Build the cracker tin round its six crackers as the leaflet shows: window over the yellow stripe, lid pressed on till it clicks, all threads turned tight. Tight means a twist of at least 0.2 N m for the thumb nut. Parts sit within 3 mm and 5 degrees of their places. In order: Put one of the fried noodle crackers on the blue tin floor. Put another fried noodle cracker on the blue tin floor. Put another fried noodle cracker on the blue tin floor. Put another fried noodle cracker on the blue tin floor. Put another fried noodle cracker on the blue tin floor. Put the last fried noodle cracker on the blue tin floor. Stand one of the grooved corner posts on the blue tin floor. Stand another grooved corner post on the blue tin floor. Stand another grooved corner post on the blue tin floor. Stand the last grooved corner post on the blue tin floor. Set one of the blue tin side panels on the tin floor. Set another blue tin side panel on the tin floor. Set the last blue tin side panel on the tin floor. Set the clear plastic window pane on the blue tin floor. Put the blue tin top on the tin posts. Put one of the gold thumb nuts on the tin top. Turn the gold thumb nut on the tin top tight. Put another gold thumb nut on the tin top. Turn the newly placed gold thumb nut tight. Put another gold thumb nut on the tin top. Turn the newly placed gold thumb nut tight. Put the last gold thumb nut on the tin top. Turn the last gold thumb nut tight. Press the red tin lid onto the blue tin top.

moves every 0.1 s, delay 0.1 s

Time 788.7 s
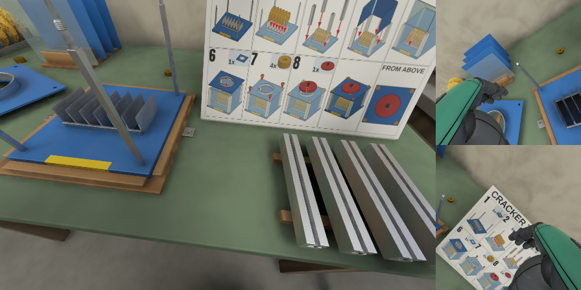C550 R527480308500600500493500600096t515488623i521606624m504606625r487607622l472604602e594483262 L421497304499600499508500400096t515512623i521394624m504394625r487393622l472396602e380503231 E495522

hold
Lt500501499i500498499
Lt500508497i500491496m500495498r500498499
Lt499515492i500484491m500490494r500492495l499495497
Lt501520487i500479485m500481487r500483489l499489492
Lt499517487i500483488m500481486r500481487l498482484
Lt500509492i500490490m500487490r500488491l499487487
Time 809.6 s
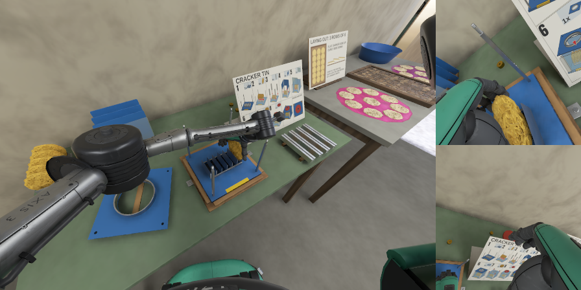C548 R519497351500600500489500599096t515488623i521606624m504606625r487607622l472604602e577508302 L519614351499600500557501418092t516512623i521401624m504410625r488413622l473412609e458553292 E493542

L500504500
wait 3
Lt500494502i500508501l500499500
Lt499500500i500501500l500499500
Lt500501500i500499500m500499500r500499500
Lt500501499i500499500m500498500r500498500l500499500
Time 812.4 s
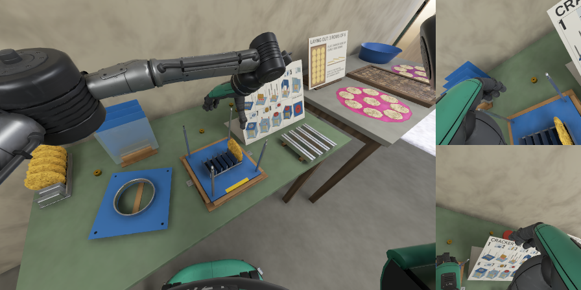C548 R519497351500600500489500599096t515488623i521606624m504606625r487607622l472604602e577508302 L503572348499600501569501427096t515518619i522388621m504387622r487387618l472393600e442522296 E493542

L433512487500482500500l499496497e453481491
L434514487499482500500e455480487
L434514486499482500500e460479485
L434513486499481501500e460487483
L433514486499481501500e458499482
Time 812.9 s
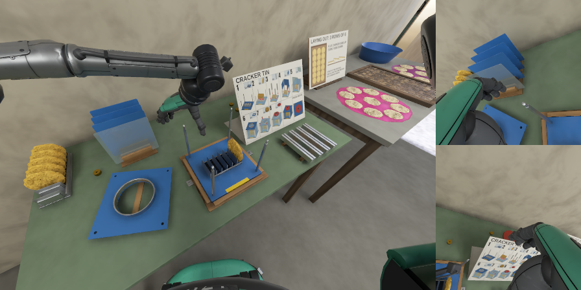C548 R519497351500600500489500599096t515488623i521606624m504606625r487607622l472604602e577508302 L467579341499600501589501455096t515518619i522388621m504387622r487387618l472392600e419513289 E493542

L433514487499482500500e459505481
L433515487499482500500e459507478
L434514487500482501500e462507476
L434514487500482501500e464507474
L435513487500482500500
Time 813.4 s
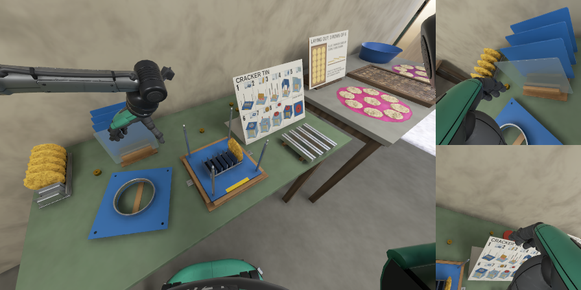C548 R519497351500600500489500599096t515488623i521606624m504606625r487607622l472604602e577508302 L437585335499600501598501481096t515518619i522388621m504387622r487387618l472392599e399516278 E493542

L435513486499482500500
L435514486499482501500
L435514487500483501500e476508472
L435513487500483501500e478507471
L435512487500482500500e482507474
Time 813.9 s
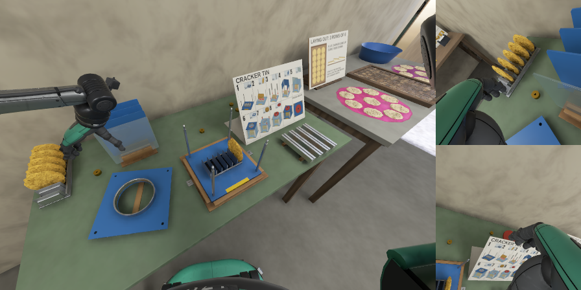C548 R519497351500600500489500599096t515488623i521606624m504606625r487607622l472604602e577508302 L401593328499600500599501514096t515518619i522388621m504387622r487387618l472391599e385521263 E493542

L435513486500482500500
L435513487500482501500
L435513486500482501500
L436513487500483501500
L438512487501483500500
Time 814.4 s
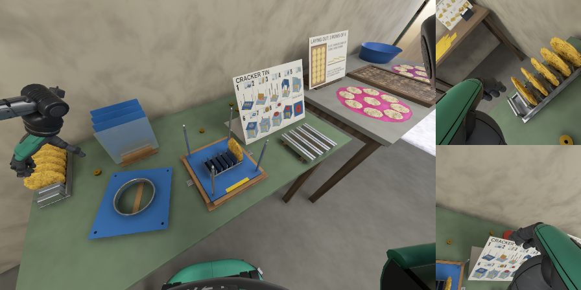C548 R519496351500600500489500599096t515488623i521606624m504606625r487607622l472604602e577508302 L372599322499600500591501541096t515518619i522388621m504387622r487387618l472391599e379526253 E493542

L447510489501486500500
L461507492500489501500
L477504496500494501500
L491501499
hold
